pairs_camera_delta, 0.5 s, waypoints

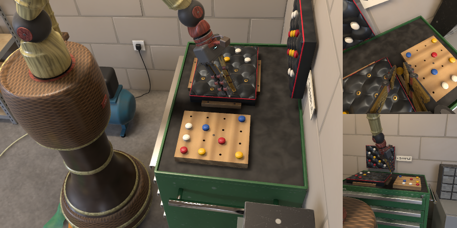R 194 -92 1160, 48 78 39, -62 62 -47, 22. Camera 899, -11 -66 -74

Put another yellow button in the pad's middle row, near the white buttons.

position x=+35 y=-96 z=+87 rotation rx=-0.9 ry=-9.1 rz=-9.6 grip=-22
